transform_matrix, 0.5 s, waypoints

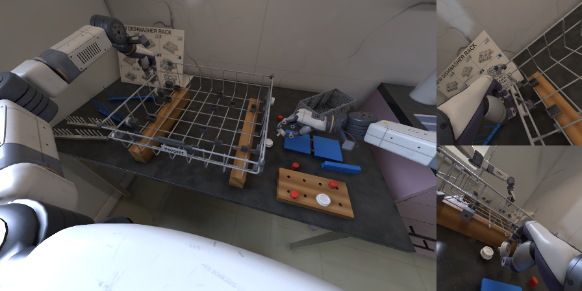R 586 -107 82, 6 58 -81, 18 79 58, 17, tips 15 24 124, 15 67 125, 7 45 63, -10 42 56, -22 42 51. L 679 492 168, 0 0 -100, -100 -1 0, 5, tips 15 -32 124, 16 -61 126, 6 -44 74, -10 -40 66, -22 -39 60. Base. Camera 122 21 509, 59 17 -79, 28 -96 0
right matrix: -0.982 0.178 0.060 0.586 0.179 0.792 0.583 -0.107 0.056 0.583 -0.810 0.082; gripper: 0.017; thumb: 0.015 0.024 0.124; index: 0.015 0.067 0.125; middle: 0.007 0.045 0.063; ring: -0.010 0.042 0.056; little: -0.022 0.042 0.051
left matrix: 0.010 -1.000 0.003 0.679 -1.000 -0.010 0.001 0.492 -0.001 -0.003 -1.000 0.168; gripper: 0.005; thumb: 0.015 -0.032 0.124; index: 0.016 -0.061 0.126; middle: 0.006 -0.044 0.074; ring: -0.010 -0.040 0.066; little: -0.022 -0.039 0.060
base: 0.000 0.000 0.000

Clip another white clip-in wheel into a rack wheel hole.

right matrix: -0.730 0.684 -0.004 0.627 0.516 0.554 0.653 -0.107 0.449 0.475 -0.757 0.084; gripper: 0.002; thumb: 0.016 0.038 0.120; index: 0.017 0.053 0.121; little: -0.021 0.041 0.052
left matrix: 0.008 -1.000 0.005 0.680 -1.000 -0.008 0.001 0.492 -0.001 -0.005 -1.000 0.168; middle: 0.006 -0.044 0.073; little: -0.021 -0.039 0.060
